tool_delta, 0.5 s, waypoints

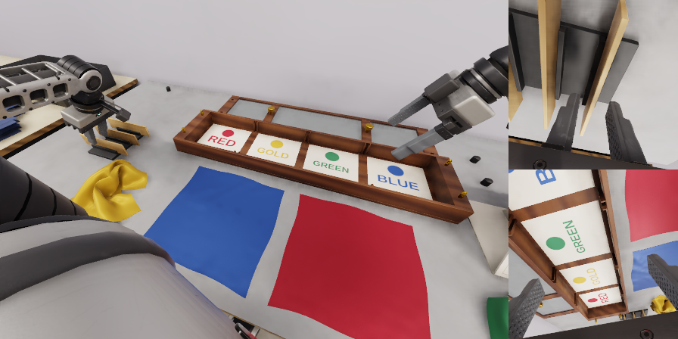R 295 246 336, -46 87 19, -38 0 -93, 110. L -468 361 487, -40 90 14, -33 0 -94, 29. Base. Head 35 46. Camera 421, 0 72 69, 100 0 0

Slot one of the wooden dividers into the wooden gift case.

L509500518500500500500 B500500500 E500500
